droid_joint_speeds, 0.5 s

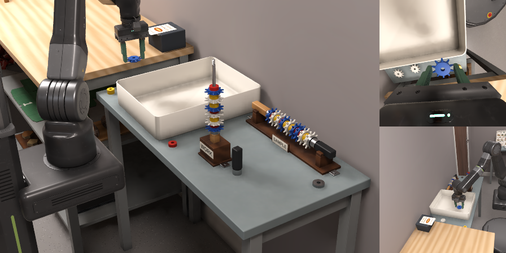R joints -50 37 83 1 58 -34, 439 348 163, 1 2 -100, -99 12 0, 54. Torso joints 422. Base. Camera -380 -1478 979, 43 76 -49, 86 -51 -4

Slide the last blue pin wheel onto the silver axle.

[0.29, -0.39, 0.18, 0.01, 0.21, -0.33, 0.60, 0.000, 0.000, 0.000, 0.000]
